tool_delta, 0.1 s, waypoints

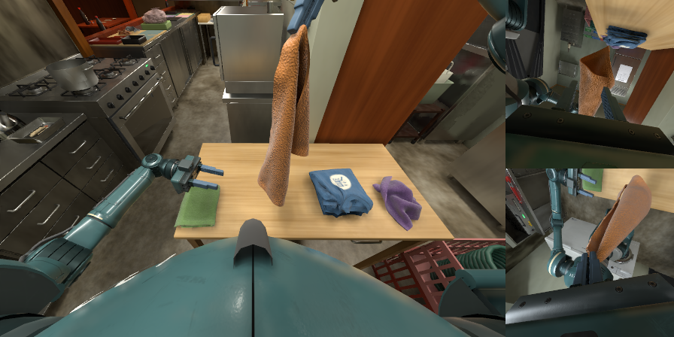R 71 51 338, -42 79 -44, 81 55 21, 2. L -112 420 323, 98 8 -21, 21 1 98, 45. Base. Head 0 49. Camera 1429, 0 75 66, 100 0 0

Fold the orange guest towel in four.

R501500500500500500498 L499500500 B500500500 E504499
